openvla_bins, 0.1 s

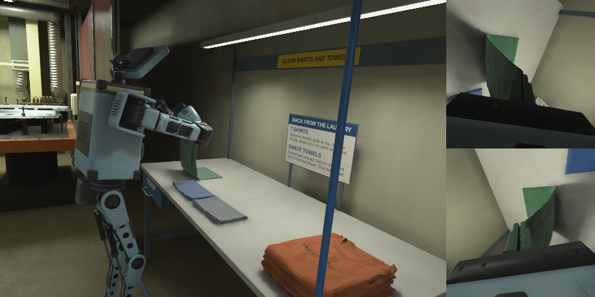R -164 -80 1893, 40 67 62, -71 66 -25, 3. L -298 -137 2116, 58 74 35, 70 -67 25, 2. Base. Camera 1404, 6 -98 -20

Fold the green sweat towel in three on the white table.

120 137 125 127 129 131 14 120 137 125 126 126 132 0 128 128 128
